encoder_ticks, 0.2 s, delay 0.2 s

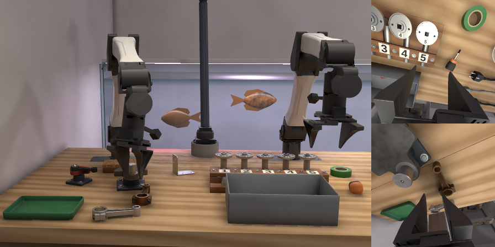R joints 13 25 87 55 99 29, 451 -217 61, 26 -10 -96, 30 95 -2, 36. L joints 0 25 72 83 89 -2, 399 297 128, 0 -1 -100, 4 100 -1, 75. Camera 1541 -118 387, -98 3 -17, 3 100 0
2194,2332,3037,2671,3176,2376,36,2053,2337,2866,2991,3066,2026,75

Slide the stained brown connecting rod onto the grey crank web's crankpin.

2217,2365,3008,2649,3148,2258,36,2053,2337,2866,2991,3066,2026,75
